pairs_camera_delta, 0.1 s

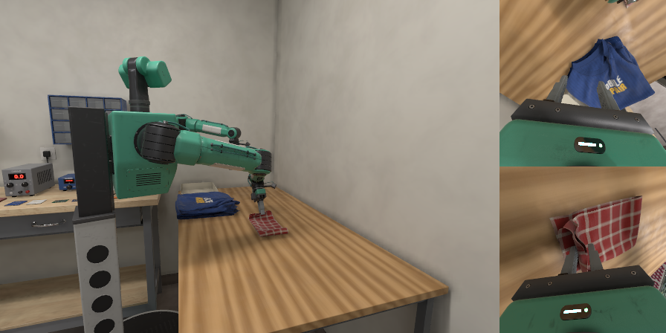R 66 251 1264, 13 93 -36, 19 -38 -91, 22. L -96 5 1445, -1 99 16, -55 13 -83, 60. Base. Camera 477, 1 -99 -15

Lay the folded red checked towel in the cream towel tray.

R: position x=-4 y=-3 z=+15 rotation rx=+3.9 ry=-0.1 rz=+0.8 | L: position x=+0 y=+0 z=+0 rotation rx=+0.1 ry=+0.0 rz=+0.1 | base forward=+0 left=+0 turn_left=+0.0
